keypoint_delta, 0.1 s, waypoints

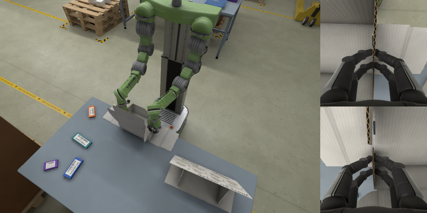R -255 1103 690, -8 99 -15, 89 1 -46, 0, tips 18 -8 147, 18 8 147, -18 8 147, -18 -8 146. L -16 1116 609, 0 100 0, 89 0 -46, 0, tips 19 6 146, 18 -7 146, -18 -6 146, -18 7 146. Base. Camera 1959, 2 80 59, 100 -2 0

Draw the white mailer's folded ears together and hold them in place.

R499500498498501506506501502t500498499i500502499m500503499r500496499 L501500501499501498499501498t500485492i500522488m500521488r500479488 B500500499
